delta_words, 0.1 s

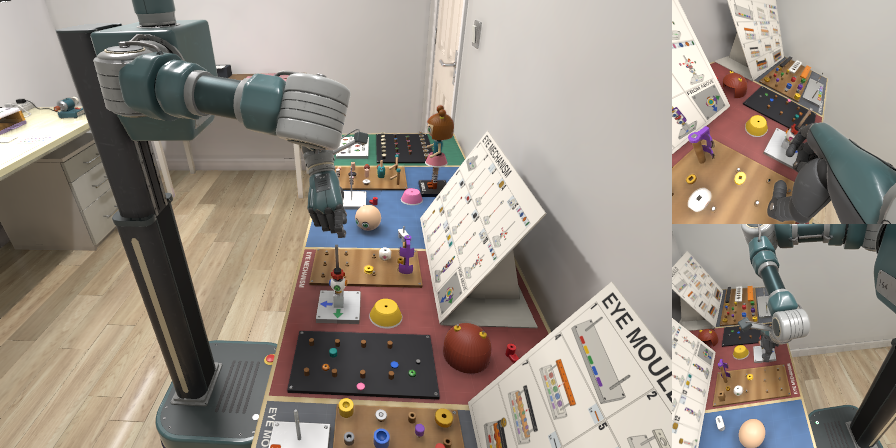R 1 498 790, 26 97 -1, -5 0 -100, 21, tips 16 21 106, 17 72 108, 7 43 74, -10 41 66, -21 40 59. Base. Camera 615, -2 52 85, 100 4 0

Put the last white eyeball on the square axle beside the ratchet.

R right 43 down 23 away 28 cw 3 tipleft 1 close 1t500500500m500500500r500500500l500500500 B500500500
